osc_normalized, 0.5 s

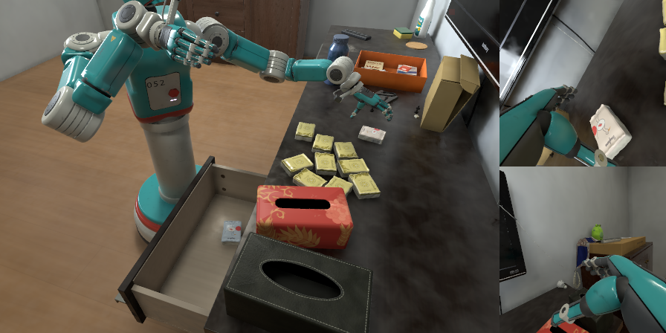R 419 40 851, 49 80 -35, 86 -38 33, 63, tips 10 -8 81, 14 69 82, 3 70 83, -8 70 80, -19 69 68. L 385 506 570, 20 16 -97, -83 -50 -25, 63, tips 10 19 75, 14 -82 75, 2 -82 76, -8 -82 73, -19 -78 60. Camera 882 -124 1022, -68 34 -65, 45 89 0

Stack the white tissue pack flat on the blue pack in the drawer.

[0.000, 0.000, 0.000, 0.000, 0.000, 0.000, -1.00, 0.000, 0.000, 0.000, 0.000, 0.000, 0.000, 0.000, 0.000, 0.000, 0.000, 0.000, 0.000, 0.000, 0.000, 0.000, -0.004, 0.065, -0.018, 0.014, -0.013, 0.035, -1.00, 0.000, 0.000, 0.000, 0.000, 0.000, 0.000, 0.000, 0.000, 0.000, 0.000, 0.000, 0.000, 0.000, 0.000, 0.000]
